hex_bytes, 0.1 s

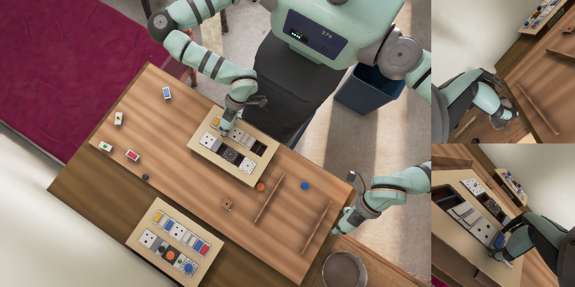R 41 1025 311, 0 100 -1, -55 -1 -84, 27, tips 13 11 104, 12 64 105, 5 38 53. L 353 937 1, -1 100 0, 56 1 83, 36, tips 13 -6 104, 13 -73 105, 5 -37 63. Base. Camera 1107, 0 97 24, 100 0 0

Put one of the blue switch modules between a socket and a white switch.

8008008008008008009FB8007EA8017FE81A8028008008008008008008008008008CB800800800800800800800800800800800800
